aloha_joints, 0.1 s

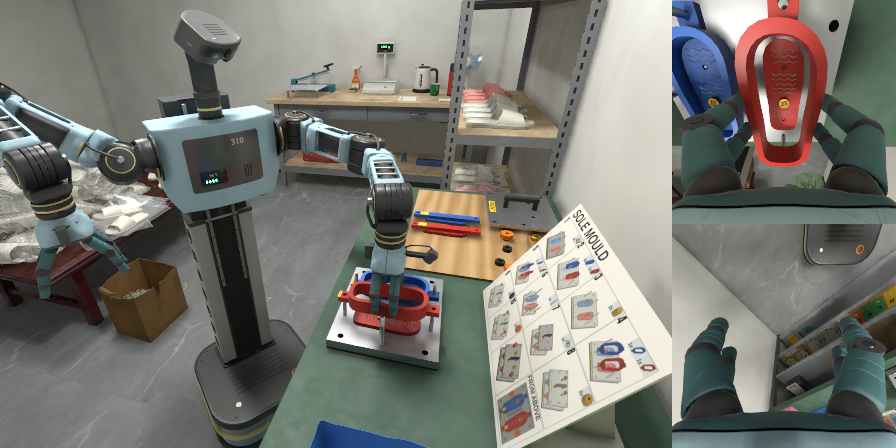R joints 25 132 -22 135 -56 71 112, 303 -361 197, 0 0 -100, 0 100 0, 112, tips 19 -66 131, 19 66 131, -19 66 131, -19 -66 131. L joints 85 19 -81 53 -98 93 -16, 608 149 102, 0 0 -100, 64 -77 0, 69, tips 18 41 131, 19 -44 131, -19 -41 131, -19 39 131. Torso joints 683. Base. Camera 1052 -256 603, -74 47 -48, 55 83 -3
[1.486, 0.325, -1.421, 0.931, -1.711, 1.617, -0.277, 0.62, 0.018, 0.041, 0.131, 0.019, -0.044, 0.131, -0.019, -0.041, 0.131, -0.019, 0.039, 0.131, 0.440, 2.306, -0.379, 2.356, -0.971, 1.240, 1.950, 1.00, 0.019, -0.066, 0.131, 0.019, 0.066, 0.131, -0.019, 0.066, 0.131, -0.019, -0.066, 0.131, 0.683, 0.000, 0.000, 0.000]

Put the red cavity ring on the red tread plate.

[1.479, 0.323, -1.424, 0.930, -1.714, 1.609, -0.276, 0.49, 0.018, 0.013, 0.125, 0.019, 0.001, 0.119, -0.019, 0.002, 0.118, -0.019, -0.002, 0.119, 0.441, 2.307, -0.380, 2.357, -0.971, 1.239, 1.950, 1.00, 0.019, -0.066, 0.131, 0.019, 0.066, 0.131, -0.019, 0.066, 0.131, -0.019, -0.066, 0.131, 0.683, 0.000, 0.000, 0.000]
